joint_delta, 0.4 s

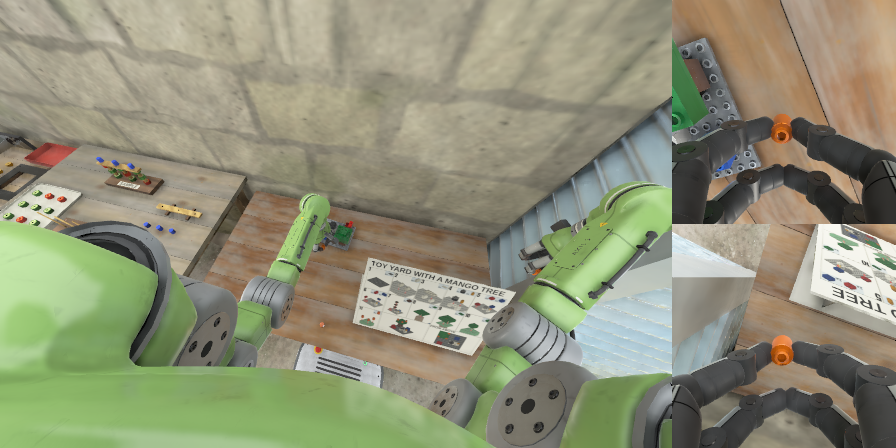R joints 32 -7 84 40 111 159 -33, 454 -434 337, 0 0 -100, -36 93 0, 9, tips 18 -13 145, 18 12 146, -18 6 143, -18 -4 143. L joints -2 -13 53 49 34 -107 11, 483 185 89, 0 0 -100, -90 43 0, 9, tips 19 10 146, 18 -14 146, -18 -5 143, -18 5 143. Torso joints 788. Base. Camera 99 17 900, 52 14 -85, 25 -97 0

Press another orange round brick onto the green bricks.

R500501512489494506494491t500527485i500464477m500471482r500528481 L464733436353520461458491t500480490i500531484m500519489r500481489 T495 B500500500
